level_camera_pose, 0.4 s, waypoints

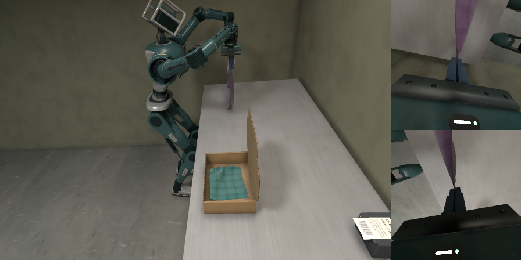R 155 496 1358, 0 100 0, 100 0 -8, 2. L 186 498 1702, 1 100 1, -100 1 9, 2. Base. Camera 828, -6 56 83, 99 11 0
R539624590500600500600500492002 L547624676501600501400501509002 B500500500

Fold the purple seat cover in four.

R539624587500600500600500492000 L547625678501600501400501509000
